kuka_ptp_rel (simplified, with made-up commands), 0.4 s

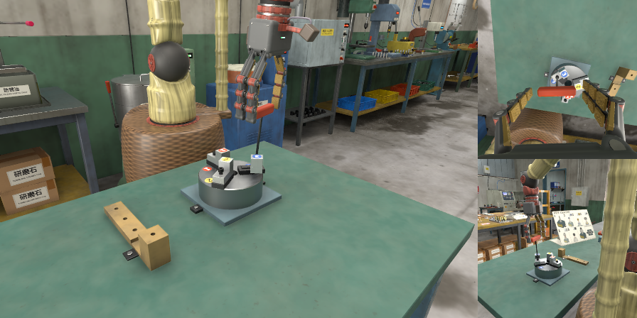R joints -19 -3 30 95 -1 64 162, 485 151 215, -7 -5 -100, 61 -79 -1, 110. Torso joints 154. Camera 1087 -90 388, -87 28 -41, 30 96 2

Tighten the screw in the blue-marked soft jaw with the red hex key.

PTP_REL {A1 -0.36, A2 -0.52, A3 0.14, A4 0.45, A5 -0.52, A6 -0.59, A7 0.34}
GRIP(69.7)
